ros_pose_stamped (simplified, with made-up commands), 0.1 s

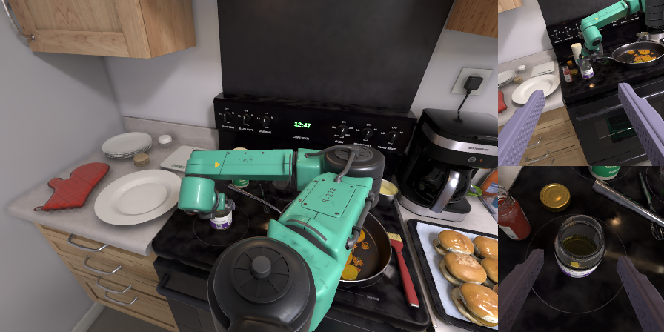R 237 -566 1029, 5 -65 -76, -100 -9 1, 80. L 423 83 1297, -27 -95 -18, -94 30 -15, 80. Camera 66 -88 1511, 13 -82 -56, -99 -16 0
right_pose: {position: {x: 0.2373, y: -0.5662, z: 1.0289}, orientation: {x: 0.692, y: -0.632, z: 0.256, w: 0.238}}
right_gripper: {position: 0.0800}
left_pose: {position: {x: 0.4231, y: 0.0830, z: 1.2970}, orientation: {x: 0.416, y: -0.646, z: 0.423, w: 0.480}}
left_gripper: {position: 0.0800}

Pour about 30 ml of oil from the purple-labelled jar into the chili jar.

right_pose: {position: {x: 0.2384, y: -0.5799, z: 1.0040}, orientation: {x: 0.693, y: -0.631, z: 0.256, w: 0.237}}
left_pose: {position: {x: 0.4231, y: 0.0826, z: 1.2971}, orientation: {x: 0.416, y: -0.647, z: 0.423, w: 0.480}}
